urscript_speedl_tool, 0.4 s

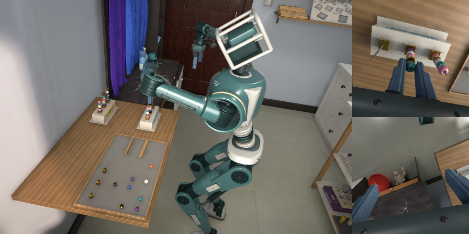R 187 583 1435, 0 100 0, -34 0 -94, 110. L -72 739 1214, 1 100 -1, -16 -1 -99, 16. Base. Camera 883, 6 57 82, 100 -10 0

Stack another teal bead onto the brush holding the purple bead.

speedl(in_tool([0.000, 0.000, 0.000, 0.00, 0.00, 0.00]), a=5) # right
rq_move(0) # right
speedl(in_tool([0.000, 0.002, 0.020, 0.00, 0.00, 0.00]), a=5) # left
rq_move(227) # left
set_base([0.000, 0.000, 0.000])
